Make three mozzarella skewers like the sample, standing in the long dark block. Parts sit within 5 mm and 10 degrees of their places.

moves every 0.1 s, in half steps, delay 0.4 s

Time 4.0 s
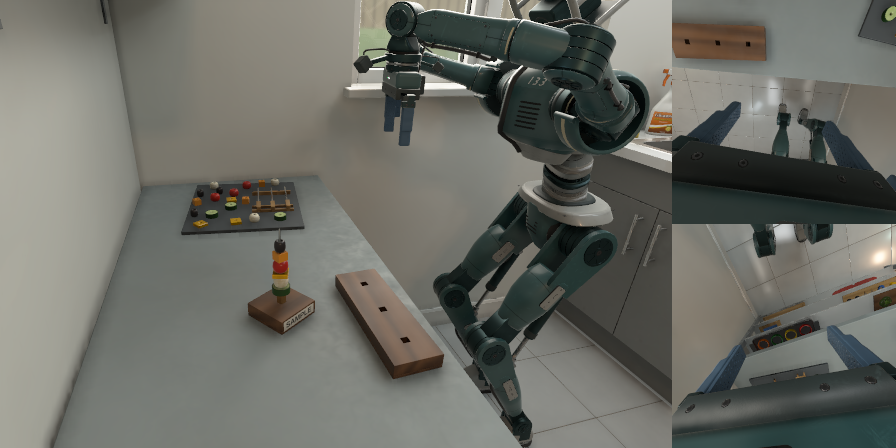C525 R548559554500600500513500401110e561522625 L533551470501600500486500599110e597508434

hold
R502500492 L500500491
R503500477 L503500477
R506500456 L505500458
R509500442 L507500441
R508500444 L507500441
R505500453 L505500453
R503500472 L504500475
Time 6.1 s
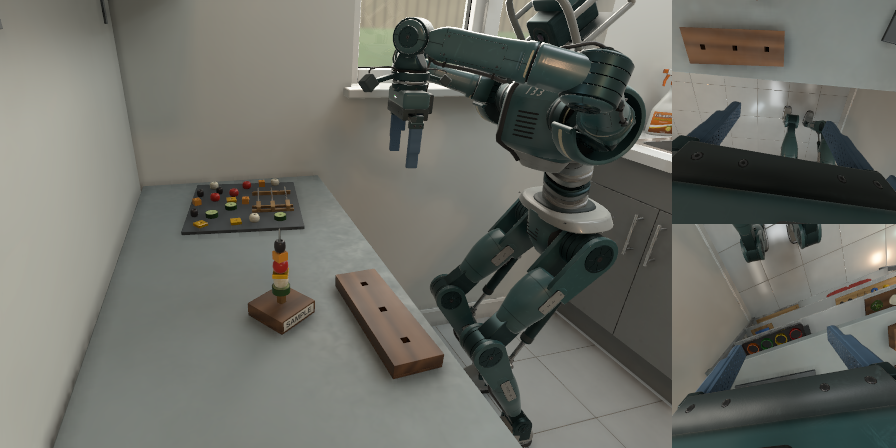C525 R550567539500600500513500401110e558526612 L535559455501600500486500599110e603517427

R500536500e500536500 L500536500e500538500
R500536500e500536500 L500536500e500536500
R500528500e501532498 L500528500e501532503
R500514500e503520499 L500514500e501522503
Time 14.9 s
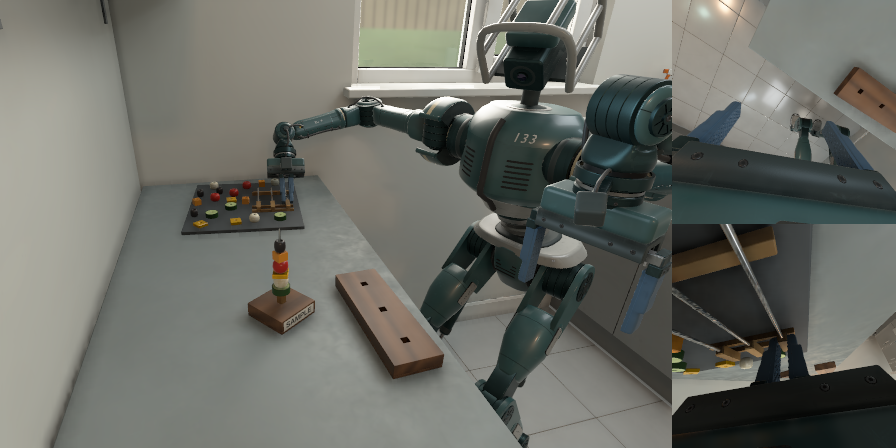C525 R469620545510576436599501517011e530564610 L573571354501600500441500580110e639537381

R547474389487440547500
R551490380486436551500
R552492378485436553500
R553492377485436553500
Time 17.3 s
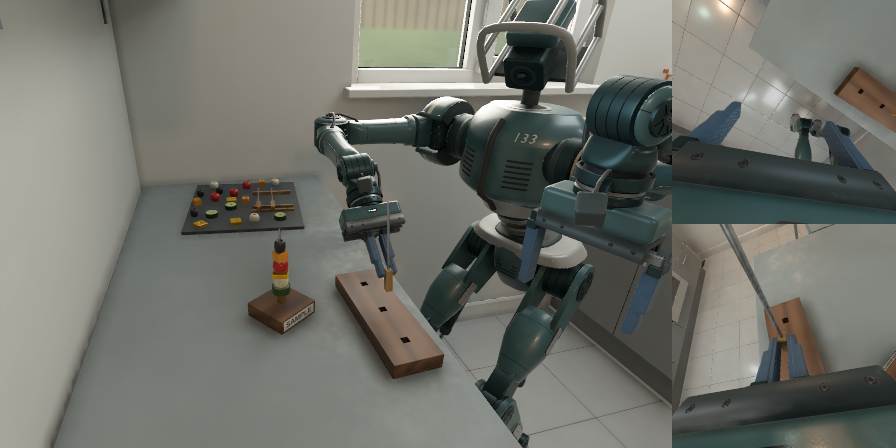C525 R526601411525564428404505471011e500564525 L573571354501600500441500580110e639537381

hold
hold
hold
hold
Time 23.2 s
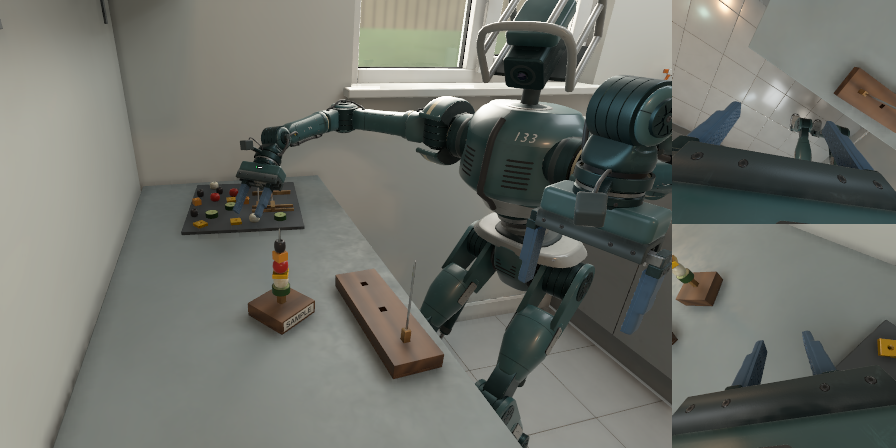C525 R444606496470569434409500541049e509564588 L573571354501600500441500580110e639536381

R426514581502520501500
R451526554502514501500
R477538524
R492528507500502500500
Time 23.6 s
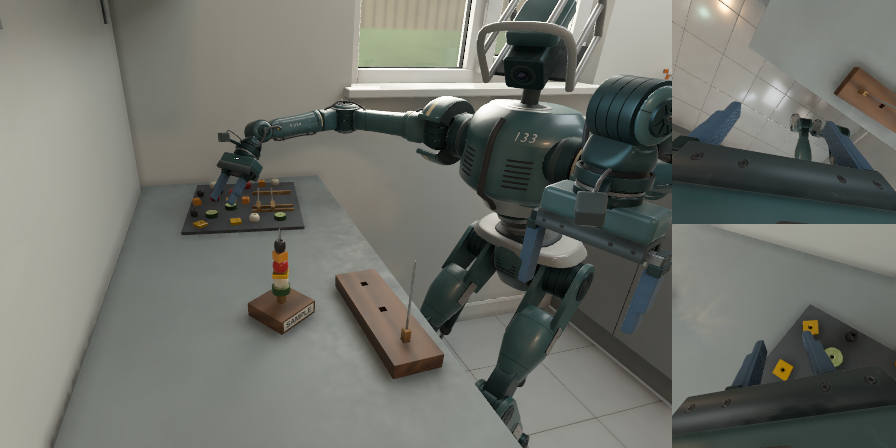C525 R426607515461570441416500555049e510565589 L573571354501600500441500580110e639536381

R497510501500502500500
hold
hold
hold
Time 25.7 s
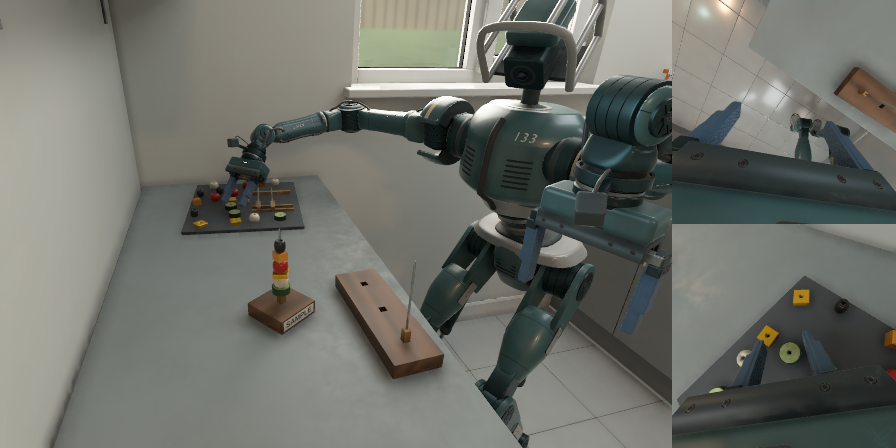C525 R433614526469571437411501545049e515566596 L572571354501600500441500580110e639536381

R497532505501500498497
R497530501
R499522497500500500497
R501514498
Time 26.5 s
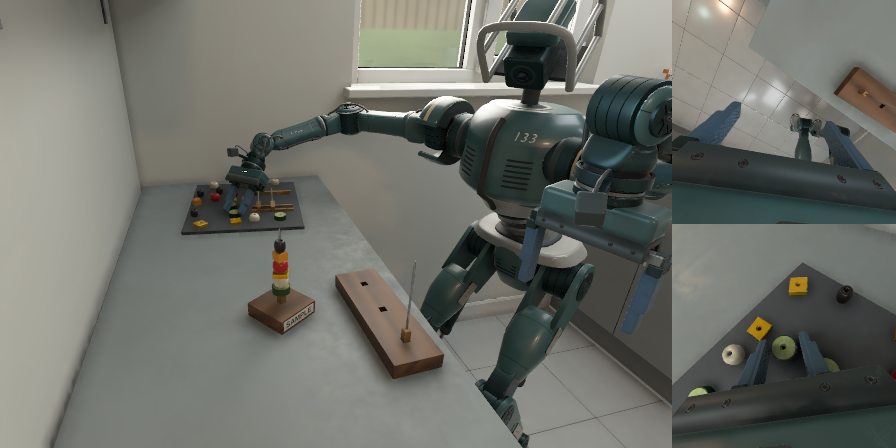C525 R432621527469571437410501544040e514567595 L573571354501600500441500580110e639536381

R500500500500500500497
hold
R500500500500500500497
R500490500
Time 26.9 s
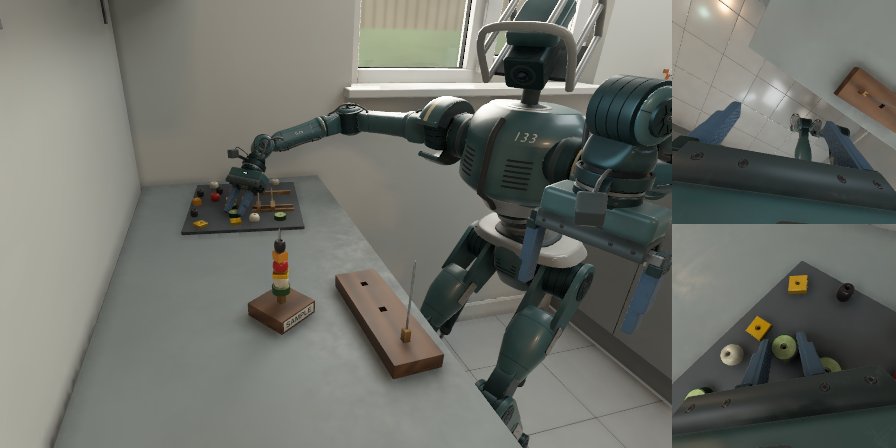C525 R432621527469571437410500545034e514568595 L573571354501600500441500580110e639536381

R502468501
R505438494
R515410483500498500500
R531402464
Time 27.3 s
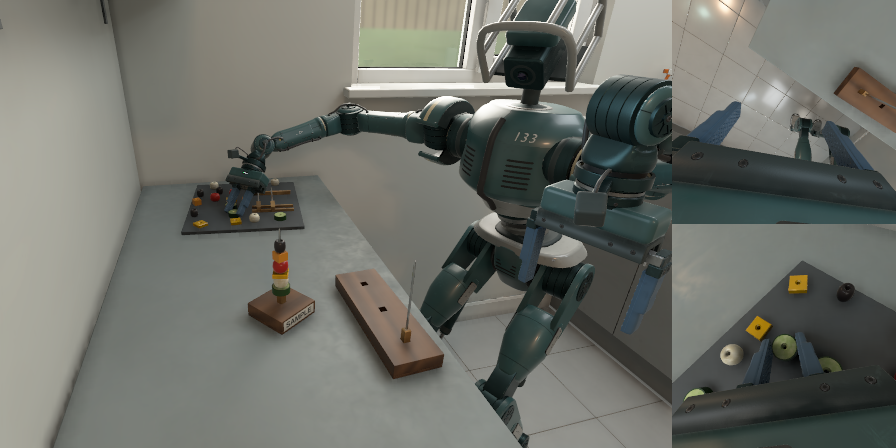C525 R432621527469571437411500545031e514568595 L573571354501600500441500580110e639536381

R554414442502496501500
R572434419500494500500
R584456408500494500500
R587470403500494500500
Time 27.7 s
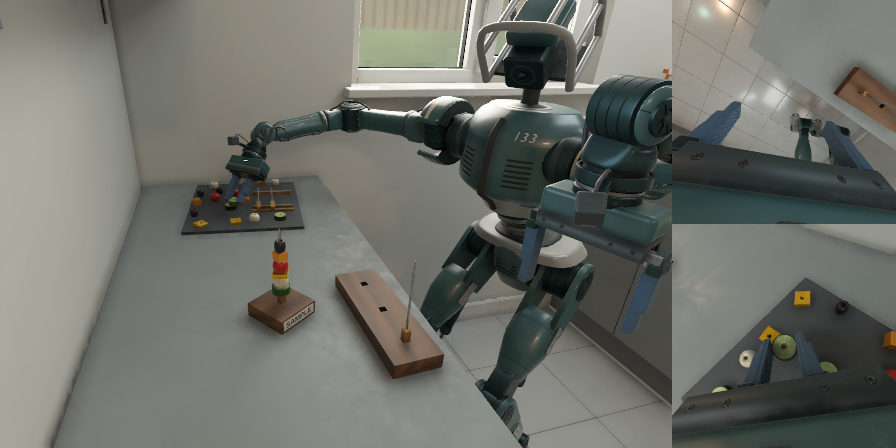C525 R434609525469571437410501544031e515565596 L573571354501600500441500580110e639536381

R590476400500492500500e483488480 Le500502500
R590476400498492499500e479482471
R589474402498492499500e471488463
R587476403500494500500e466490452
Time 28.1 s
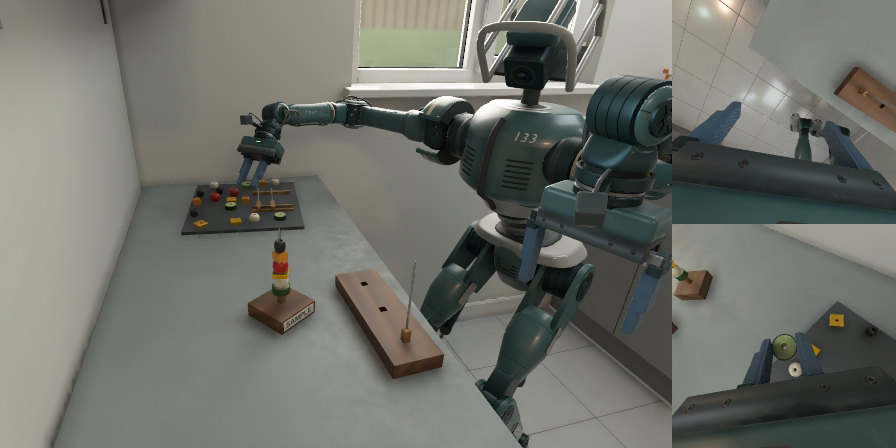C525 R448595509471571436409500541031e516563597 L573571354501600500441500580110e639536381

R588476401500494500500e462484441
R589474402498494499500e462480432
R589474402499492497500e462478423
R589476402501492498500e463478412
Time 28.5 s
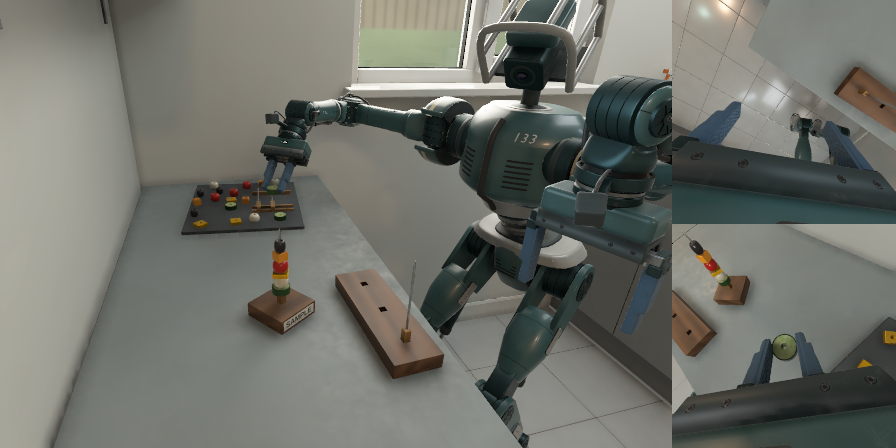C525 R467589488474571434407500536031e511560591 L573571354501600500441500580110e639536381

R589476402500494500500e469472402
R589474402500494500500e476470396
R589474402498492499500e485470387
R587476403498492499500e495470386
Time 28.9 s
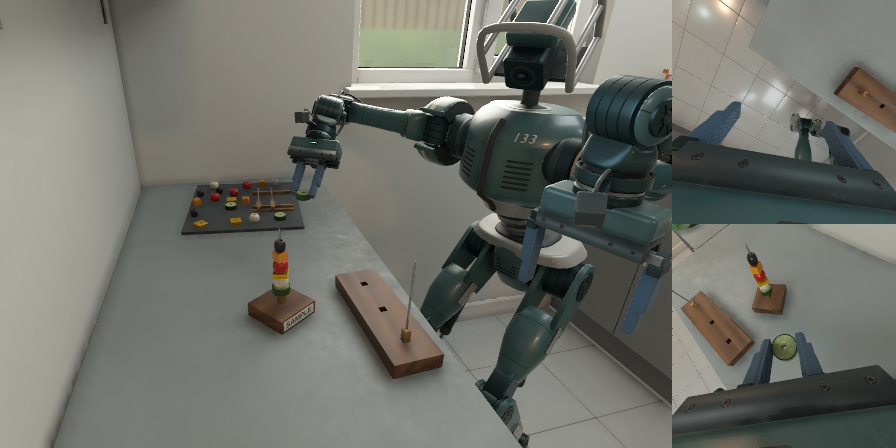C525 R486584467478571433405500532031e503556577 L573570354501600500441500580110e639536381

R587474403500494500500e504464384
R589474402500494500500
R589476402500494500500
R579486401498494499500
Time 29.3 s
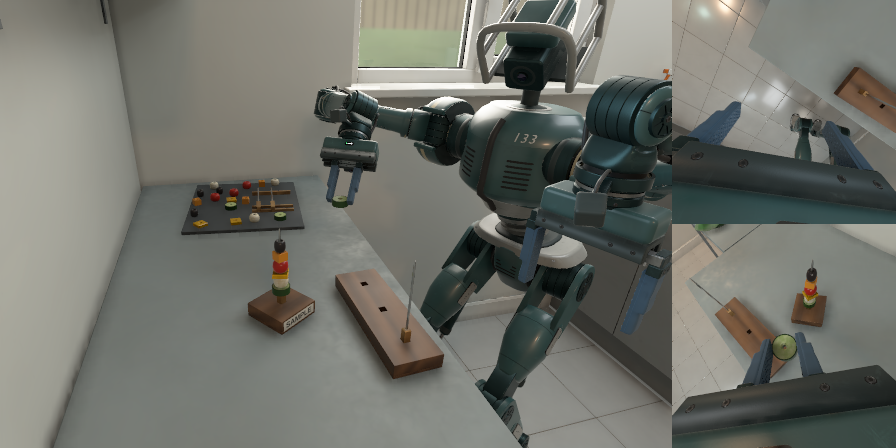C525 R508578443482571432404500526031e498548548 L573571354501600500441500580110e639536381

R560502398498494499500
R537520409
R514528431499498502500
R498524459
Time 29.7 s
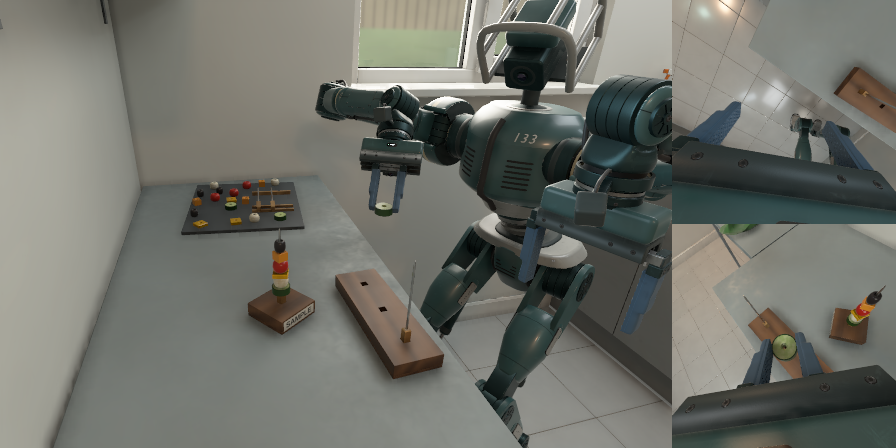C525 R525573424484571432403500523031e502543528 L573571354501600500441500580110e639536381

R496514482
R497504496
hold
hold
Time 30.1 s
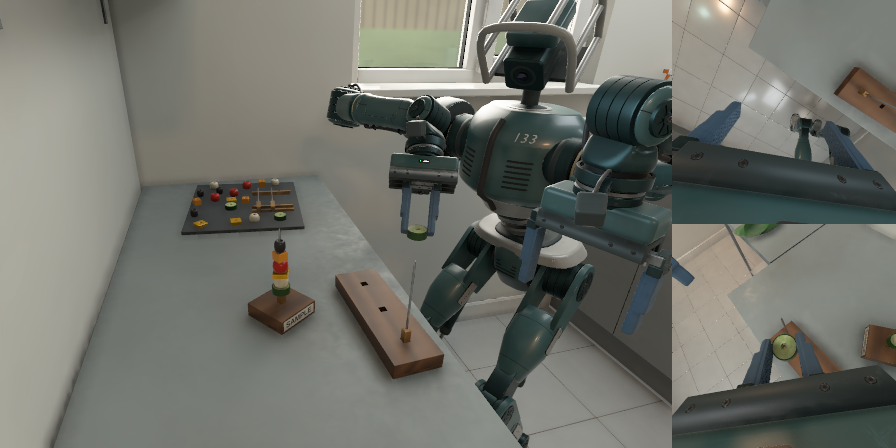C525 R534576405486571431402500520031e509544509 L573571354501600500441500580110e639536381

hold
hold
R497500501
hold
hold
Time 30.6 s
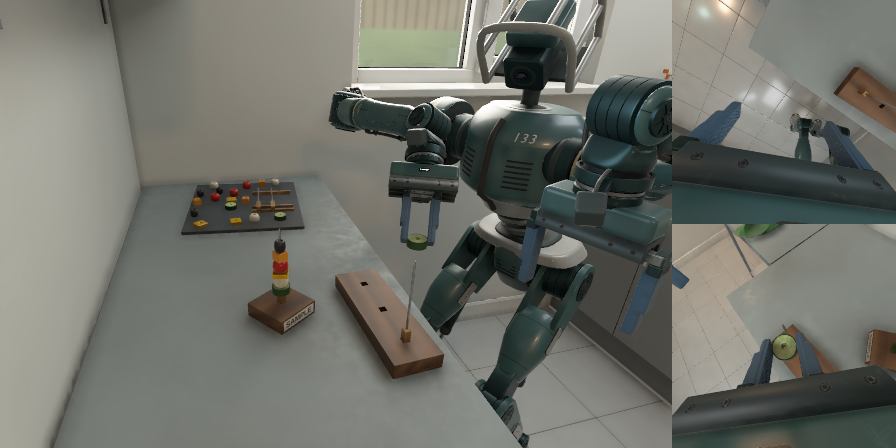C525 R534577403486571431402499520031e509545508 L573571354501600500441500580110e639536381

hold
R496498485
R494496468
R494498459
R492500458
R493504470
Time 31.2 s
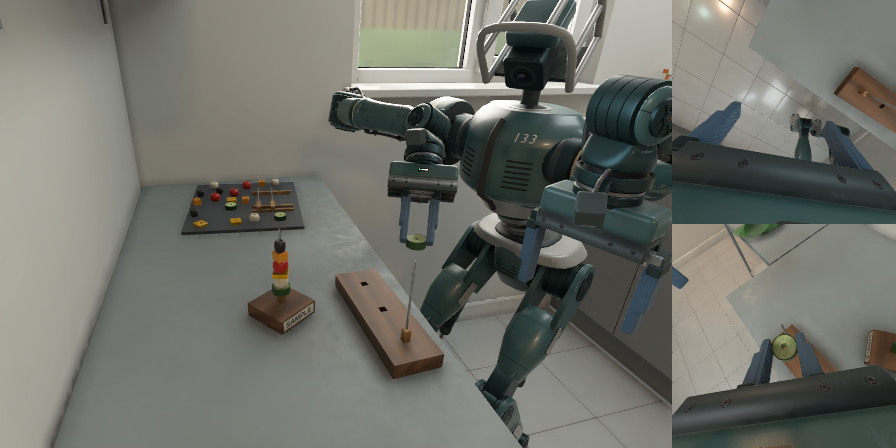C525 R533577403486571431402499520031e509545508 L573571354501600500441500580110e639536381

R497510483
R501516494e501504498
R501524498e499502502
R499542502e495516502
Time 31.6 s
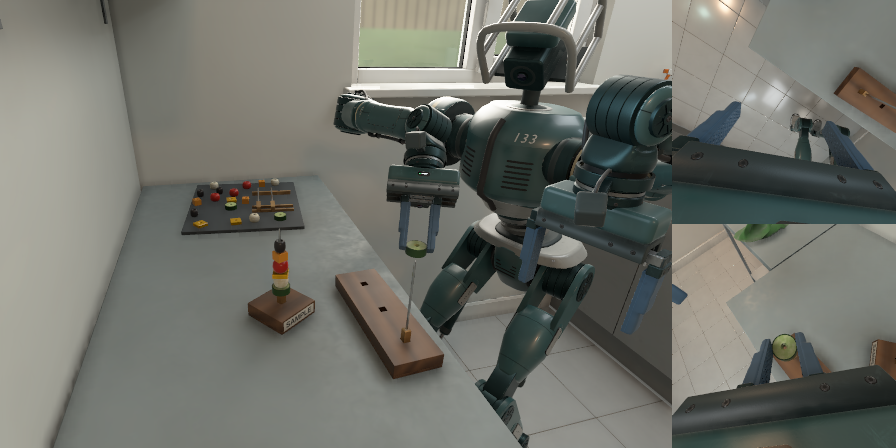C525 R532577394486571431402499520031e514546501 L573571354501600500441500580110e639536381

R499562502e492528503
R500584500
R501596498
R503594499
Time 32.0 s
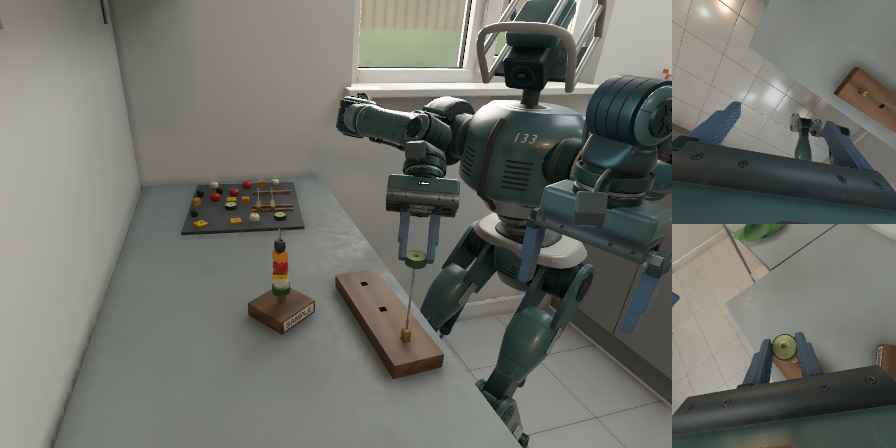C525 R532580393486571431402499520031e514547500 L573571354501600500441500580110e639536381

R502578501
R500556500
R500538500500500500516
R500518500
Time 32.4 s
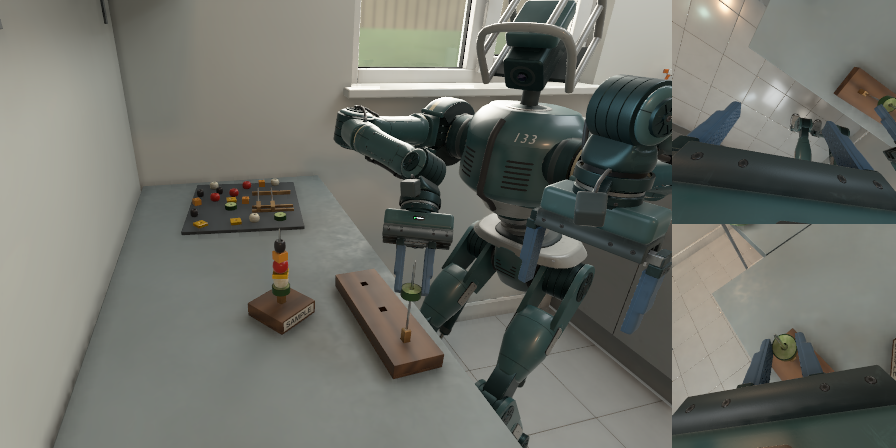C525 R531597393486571431402499520031e512555500 L573571354501600500441500580110e639536381

hold
R500500500
hold
hold
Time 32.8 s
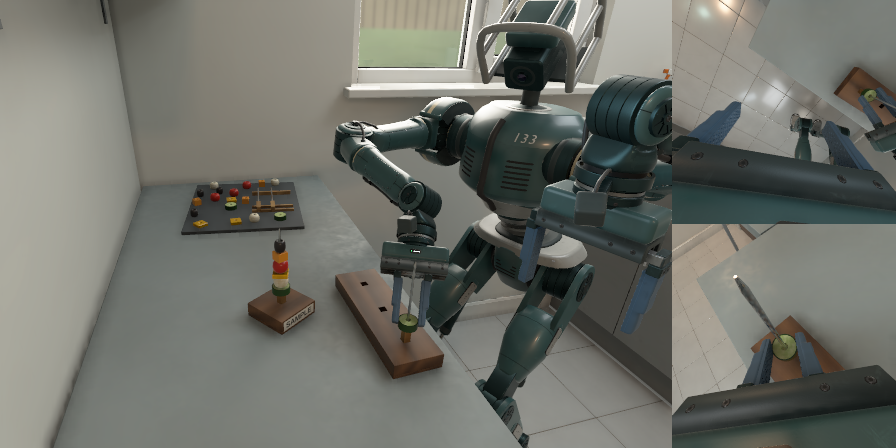C525 R532611393486571431402499520039e512563499 L573571354501600500441500580110e639536381

hold
hold
hold
hold
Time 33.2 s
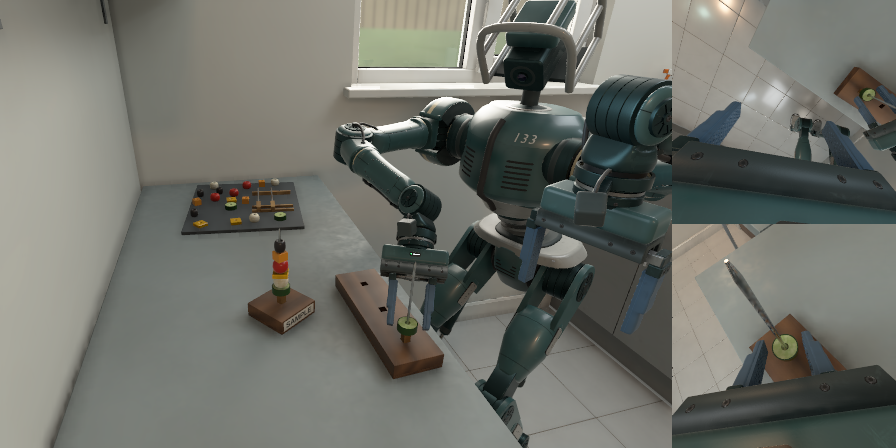C525 R532611393486571431402499520047e512563499 L573571354501600500441500580110e639536381

R503482513
R504460529500500500497
R499436551
R490430569e467454562
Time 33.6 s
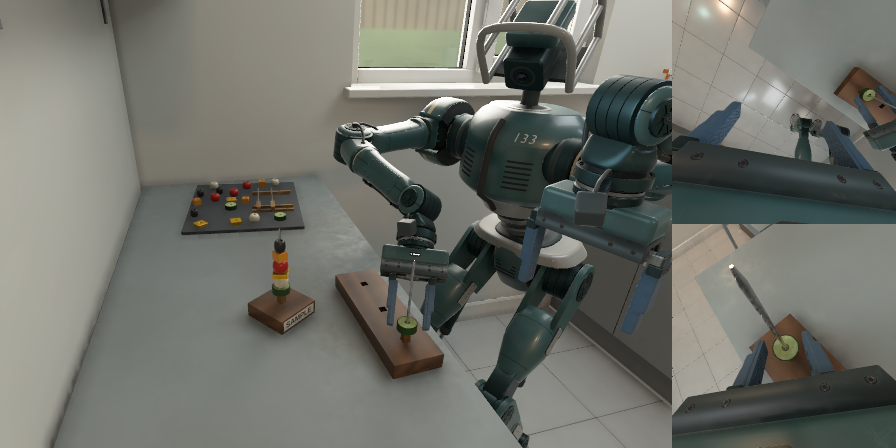C525 R532611393486571431402499520047e512563499 L573571354501600500441500580110e639536381

R461448588e459464587
R434476601501502498500e455486607
R419494605e459496623
R414500605500502500500
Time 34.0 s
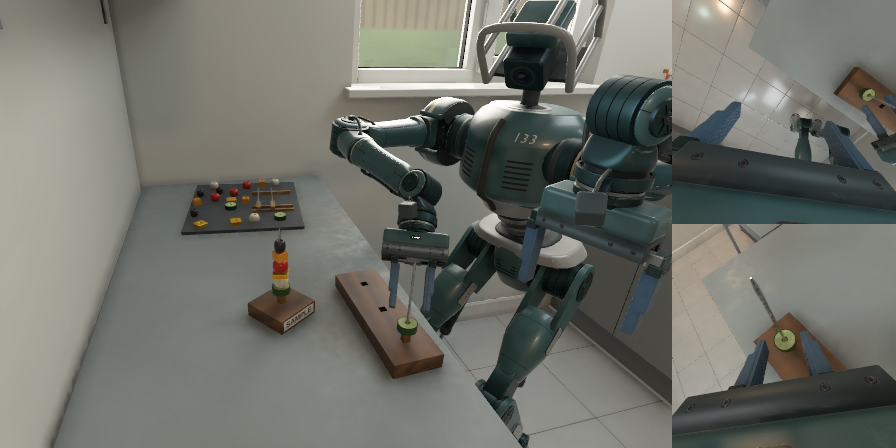C525 R532601401486571431402499520044e507556508 L573571354501600500441500580110e639536381

R414502605
R415502603500502500500
R414502605e504506618
R414502605502502501500e513506618
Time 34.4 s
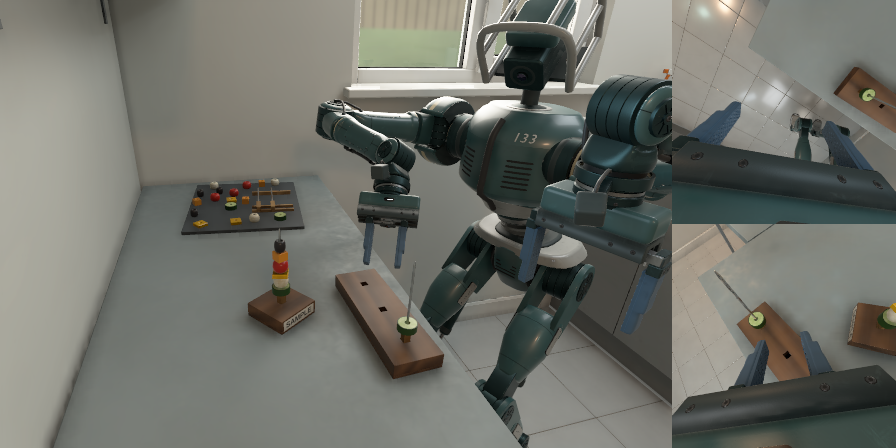C525 R520596419485571431402500521044e500554526 L572571354501600500441500580110e639536381

R416502606502504501500e521510611
R419504605500506500500e529508604
R420506606501508498500
R420508607501508498500
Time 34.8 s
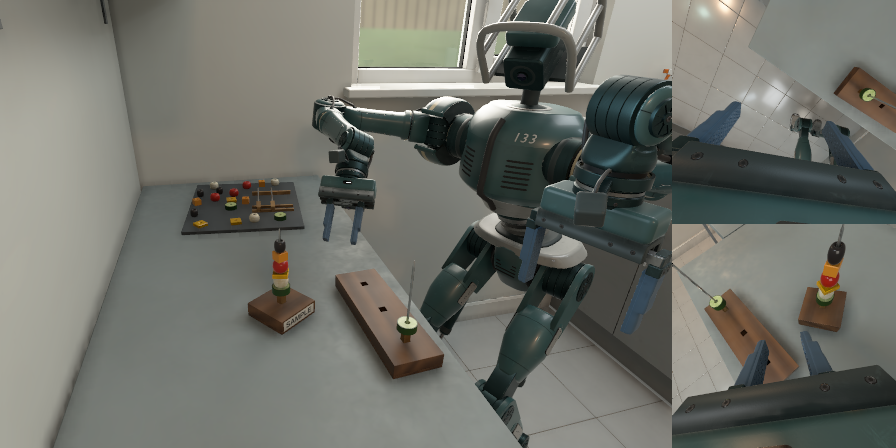C525 R502596441484571431402500522044e497556553 L573571354501600500441500580110e639536381

R421512608500510500500
R422514611502512501500
R425514610502512501500
R425516610500512500500
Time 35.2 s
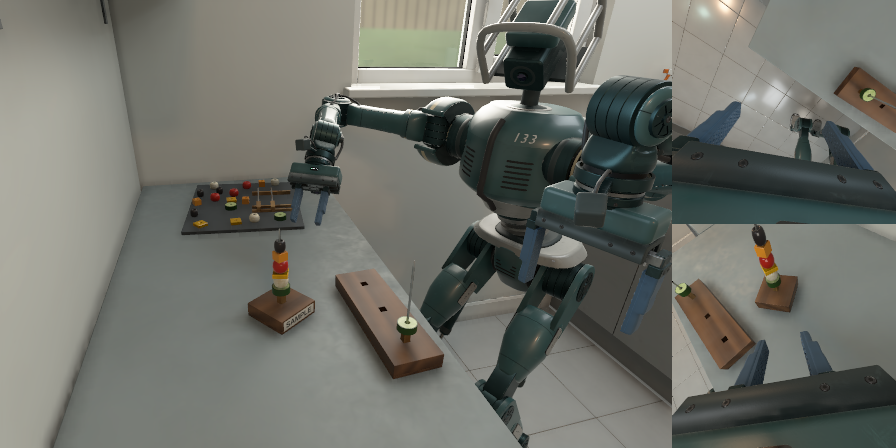C525 R484597464482571432403500526044e503558576 L573571354501600500441500580110e639536381

R425516610500512500500
R425518610500512500500
R435532599500512500500
R445546582500510500500
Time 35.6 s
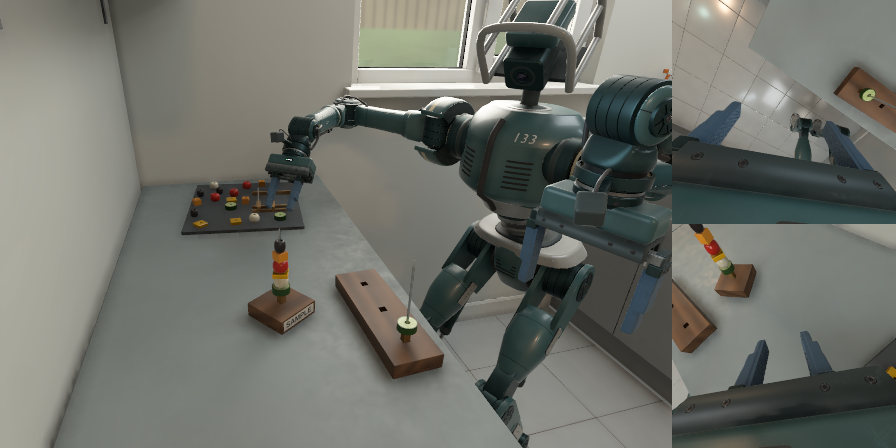C525 R467600488477571434406500534044e512562592 L573571354501600500441500580110e639536381

R467552548502506501500
R486550520
R497530505
R499510502
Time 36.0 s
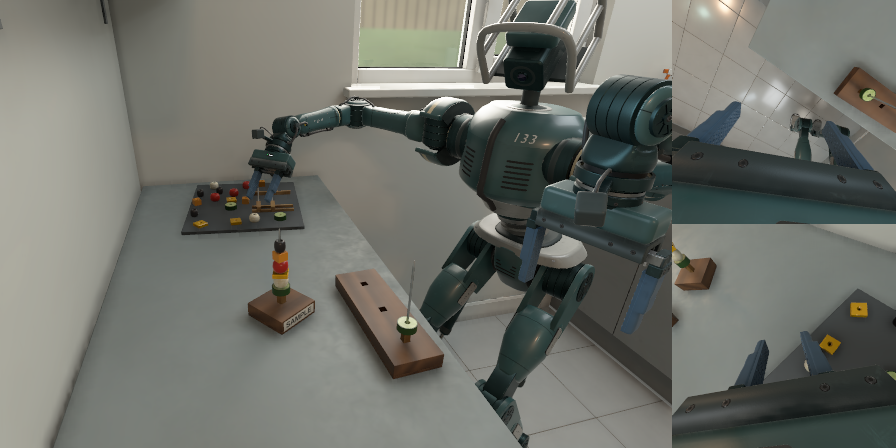C525 R451605511471571435409501542044e519564601 L573571354501600500441500580110e639536381

hold
hold
hold
hold
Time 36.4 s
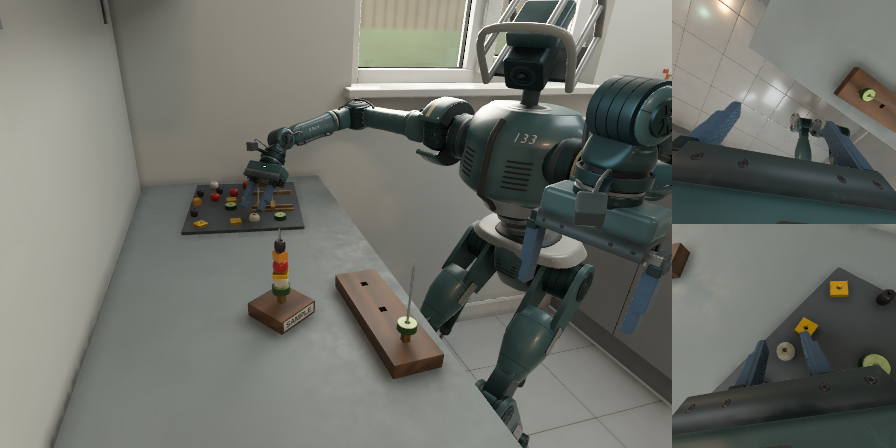C525 R447614518469571437410500544044e520565601 L573571354501600500441500580110e639536381

R501500498
R502500496
hold
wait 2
R502510501498500499497
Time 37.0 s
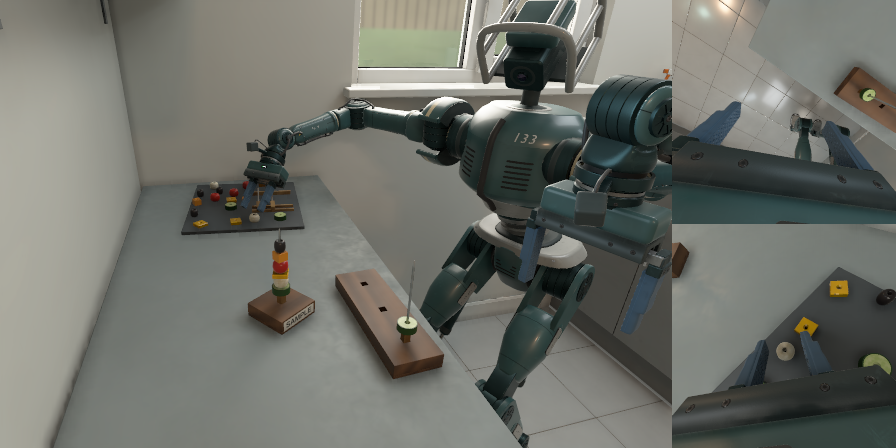C525 R447614518469571437410500544044e520565601 L573571354501600500441500580110e639536381

R503522499
R502530501500502500497
R500530500
R500522500500500500497
R500514500
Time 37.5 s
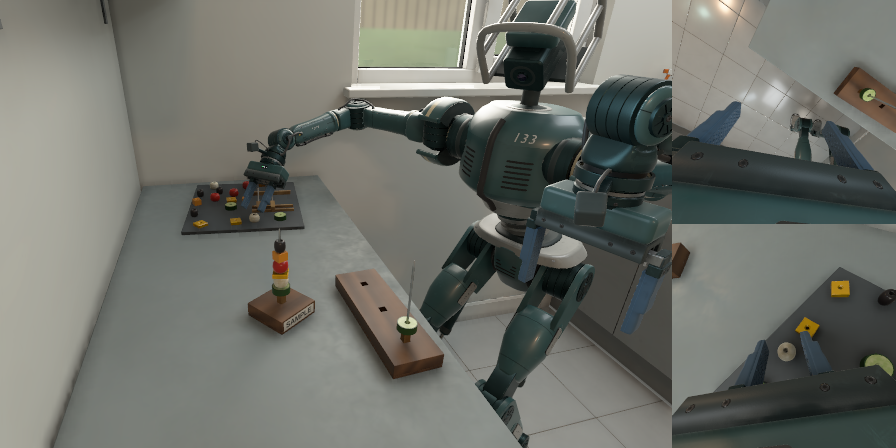C525 R447615518469571436410501544041e520565601 L573571354501600500441500580110e639536381

R501506498500500500497
hold
R500500500500500500497
hold
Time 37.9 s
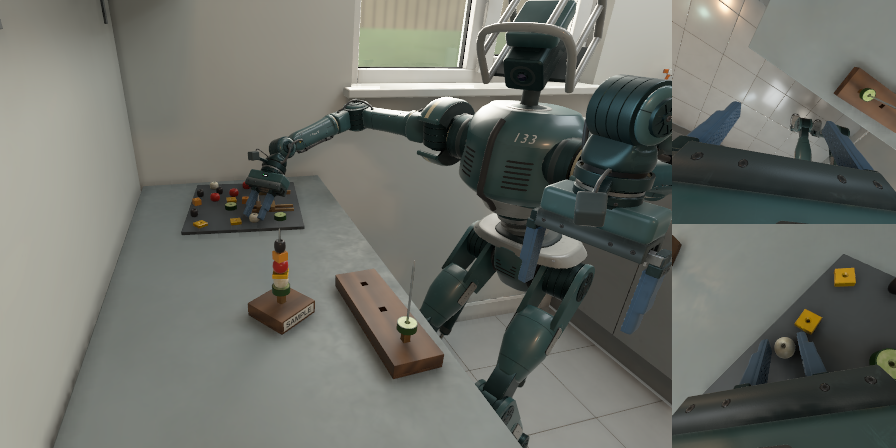C525 R447621518469571437411501545035e519565601 L573571354501600500441500580110e639536381

R500500500500500500497
hold
R500500500500500500497
R500490500
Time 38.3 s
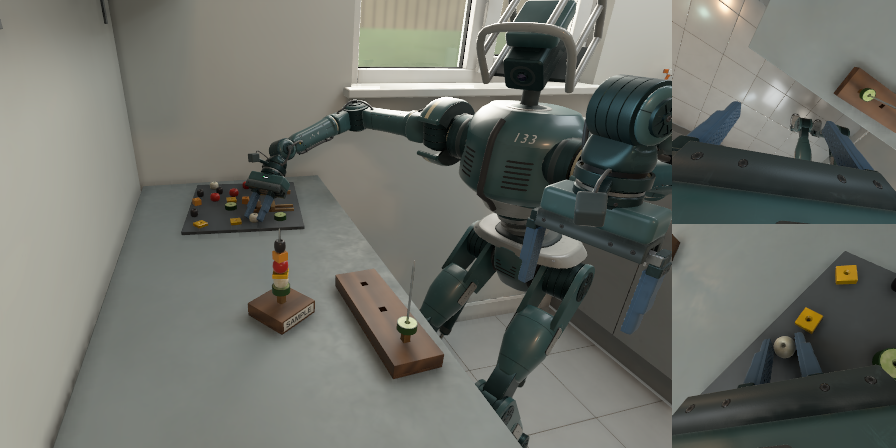C525 R447621518469571437411501545029e519566600 L573571354501600500441500580110e639536381

R500468500
R504438497
R508408493
R515390479500498500500
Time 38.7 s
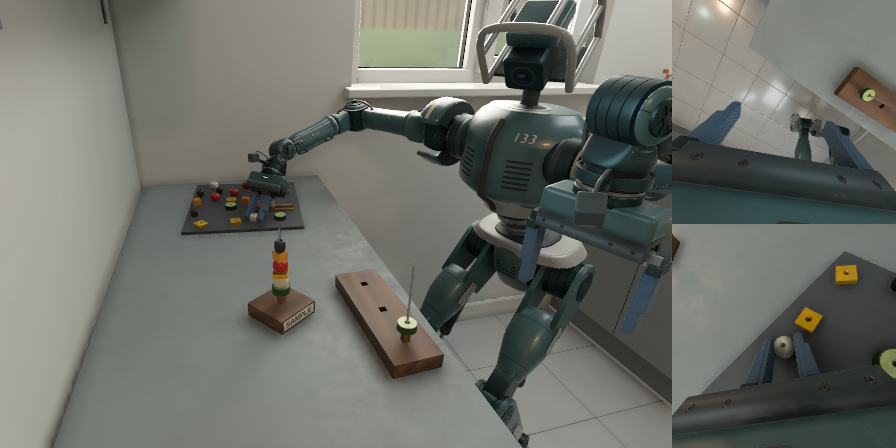C525 R447621518469571437411501545026e519566600 L573571354501600500441500580110e639536381

R530388457500496500500
R548404435500494500500e485482486 Le498500499
R563428415500494500500
R572452402500494500500
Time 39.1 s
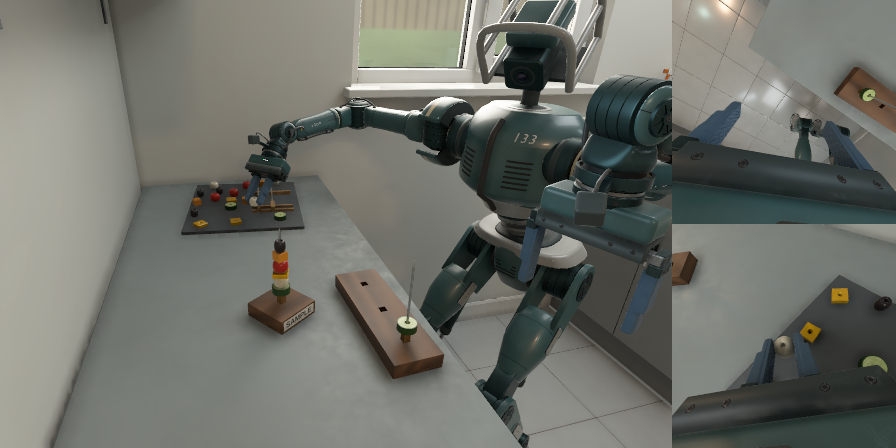C525 R449606516469571436411501545026e520564602 L573571354501600500441500580110e639536381

R579476396500494500500
R580486393499492502500
R580490393500492500500e460476442
R580490393500492500500e457474429
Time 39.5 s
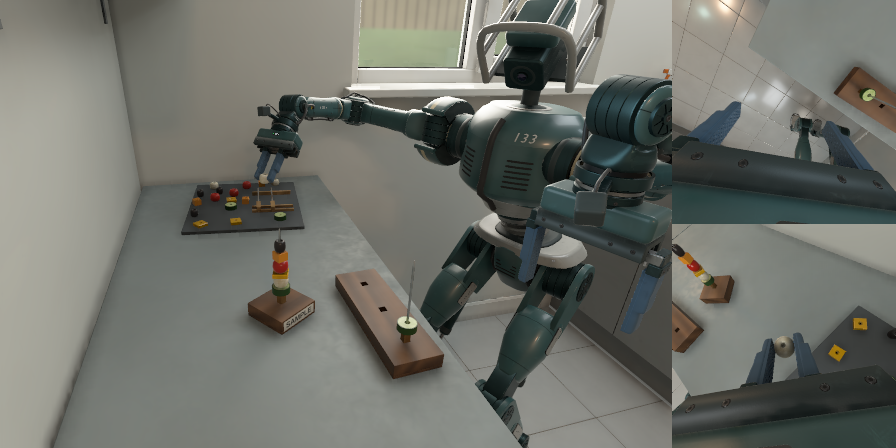C525 R460587501471571435409501541026e517561599 L573571354501600500441500580110e639536381

R580488393498492499500e459474421
R580492393498494499500
R579492392500494500500
R579488392500492500500
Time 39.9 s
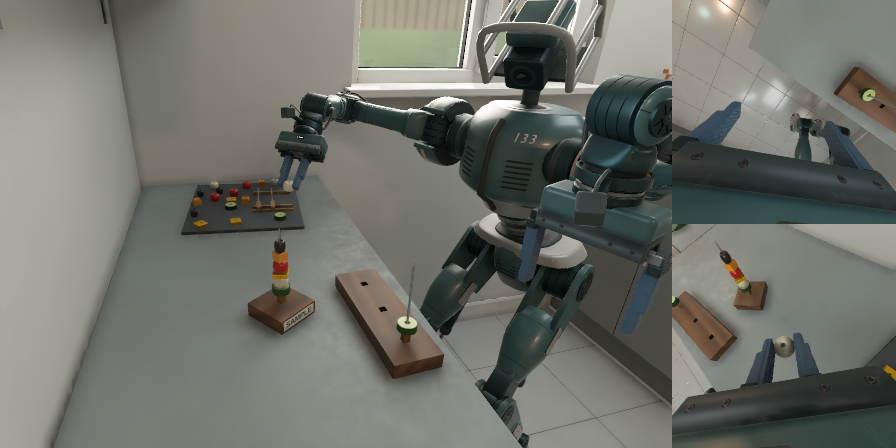C525 R477584478474571434407500536026e509557588 L573571354501600500441500580110e639536381

R580490394500492500500
R580490394498492499500e490472386
R580490394498494499500
R580488394500494500500
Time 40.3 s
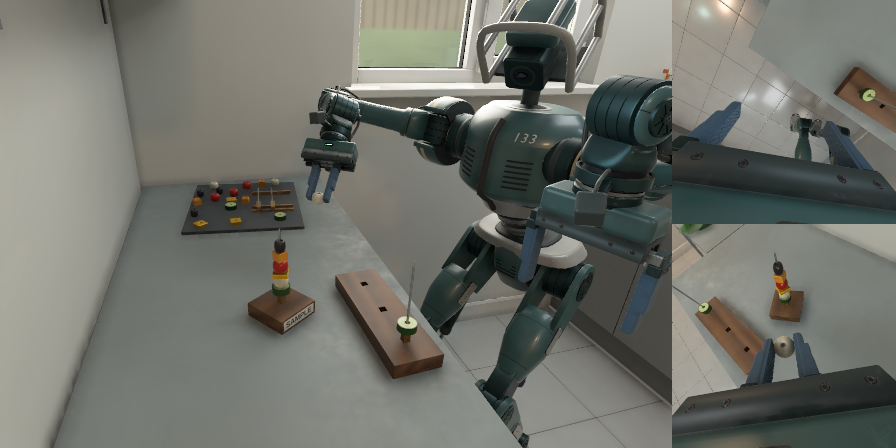C525 R497581452478571433405500531026e500551562 L573571354501600500441500580110e639536381

R580490393500492500500
R579490396500492500500e530480387
R573492403500492500500
R563492415
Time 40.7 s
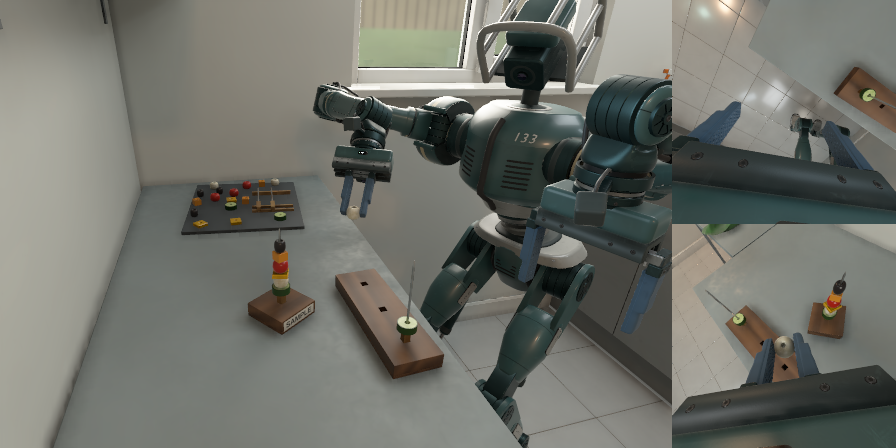C525 R512579432481571432404500526026e499546543 L573571354501600500441500580110e639536381

R547494436498496499500
R530494462
R513496484
hold
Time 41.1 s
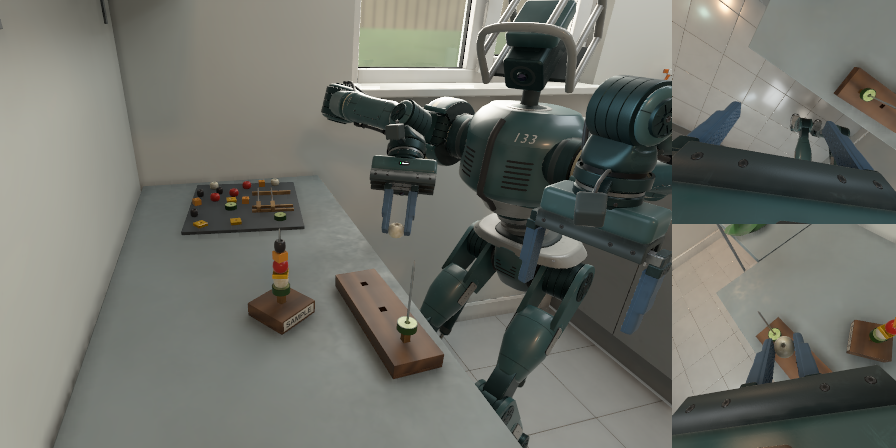C525 R530577408485571432402500521026e507543513 L573571354501600500441500580110e639536381

hold
hold
hold
hold
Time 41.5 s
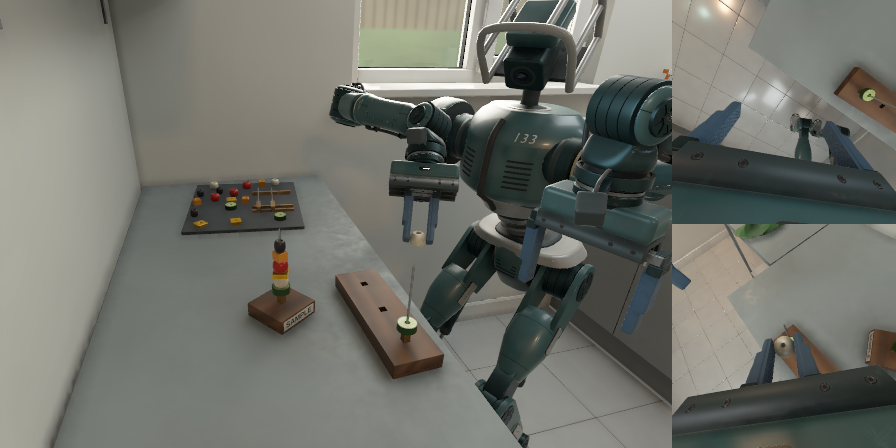C525 R534577403486571431402500520026e510542508 L573571354501600500441500580110e639536381

R497502501
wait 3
R496498485
R493496470
R491498460
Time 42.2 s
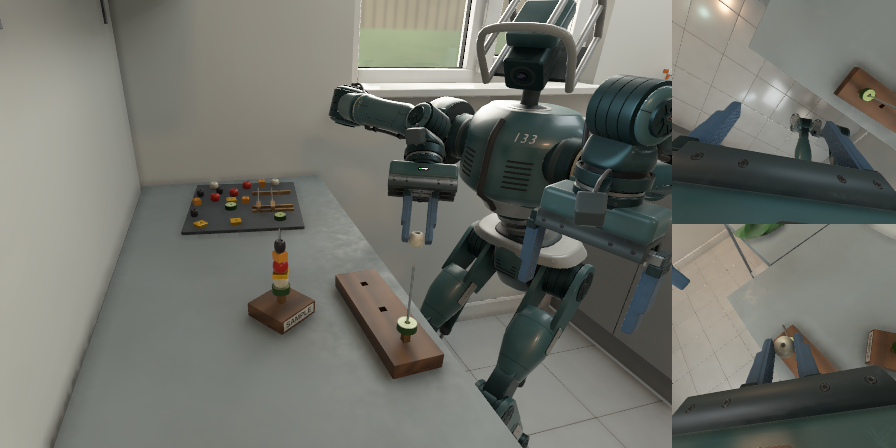C525 R533577403486571431402500520026e510543508 L573571354501600500441500580110e639536381

R491500460
R493504470
R497510483
R498516495
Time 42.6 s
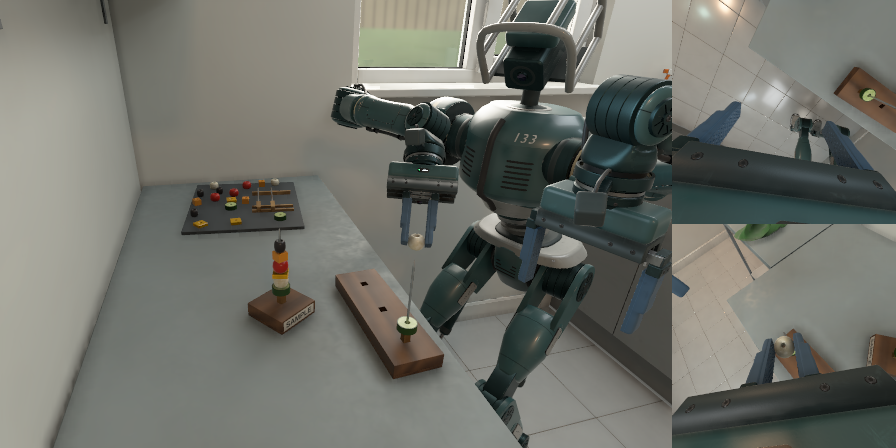C525 R532576399486571431402500520026e511543506 L573571354501600500441500580110e639536381

R500524500
R500542500
R500564500
R500584500
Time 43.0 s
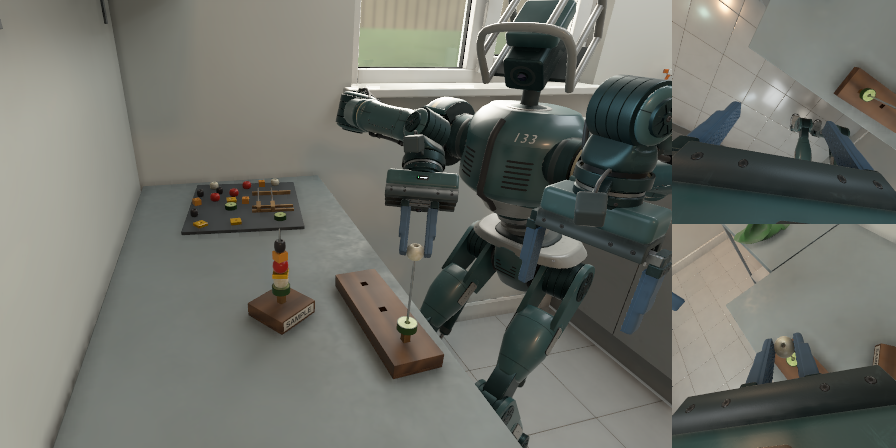C525 R531578393486571431402500520026e514544501 L573571354501600500441500580110e639536381

R500596500e494540499
R500584500
R500564500
R500542500
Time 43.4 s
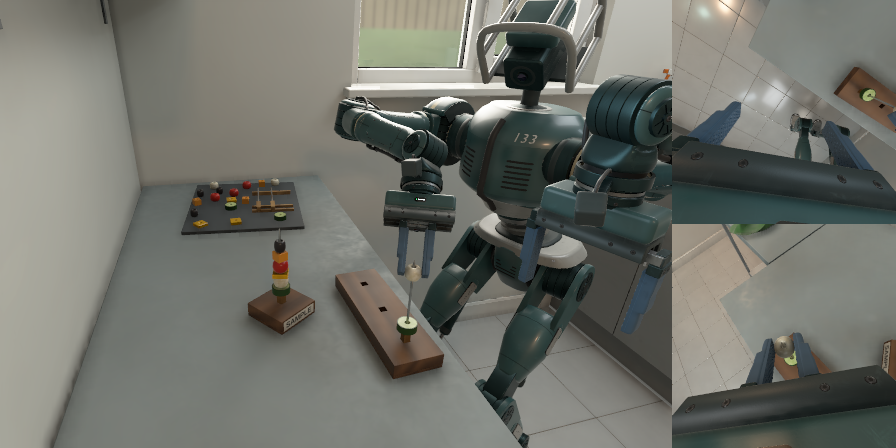C525 R531589393486571431402500520026e513549501 L573571354501600500441500580110e639536381

R500526500500500500516
R500510500
hold
hold
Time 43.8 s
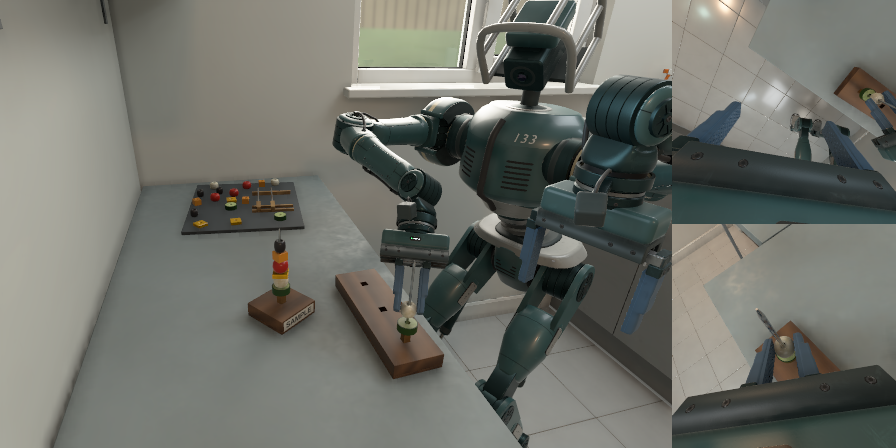C525 R531606393486571431402500520026e512558500 L573571354501600500441500580110e639536381

hold
hold
R502488519
R503474539
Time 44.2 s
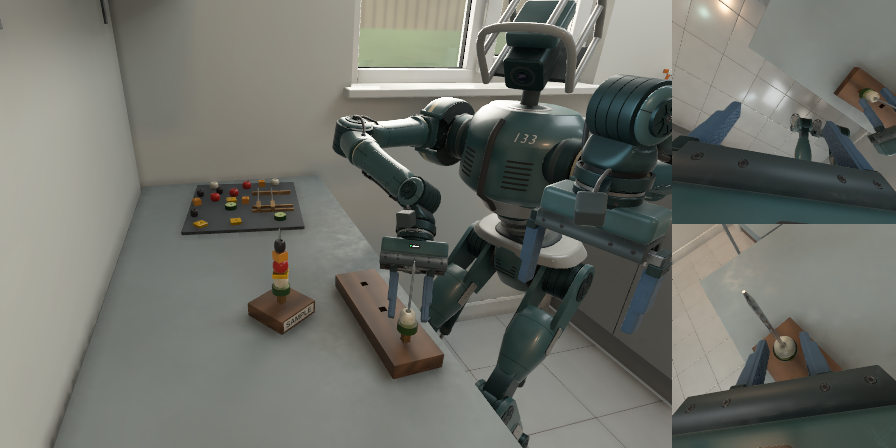C525 R531608393486571431402500520042e512559500 L573571354501600500441500580110e639536381

R487464565500502500503
R465464583500506500500
R435476590500508500500e459482591
R411488589500510500500e463486600
R397496589502512501500e469494607
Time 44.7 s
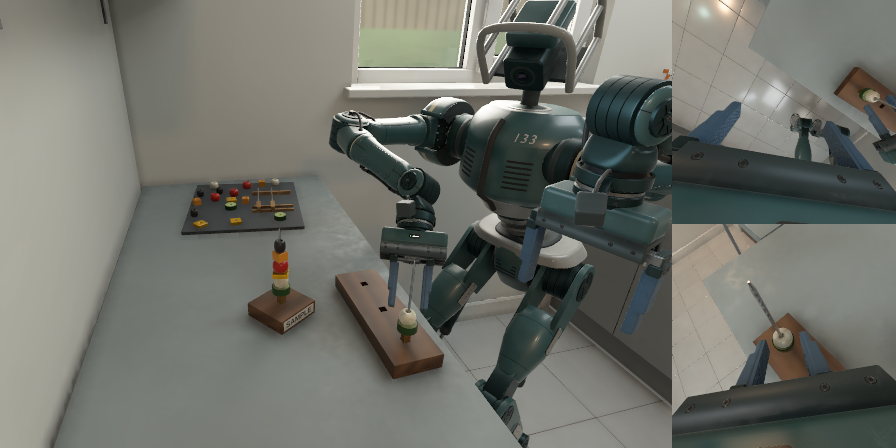C525 R531604399486570431402500520043e510557503 L573571354501600500441500580110e639536381

R396500591503514499500e478502603
R397498589501514498500e486502600
R400496589500512500500e494500597
R400496589500512500500e500504598
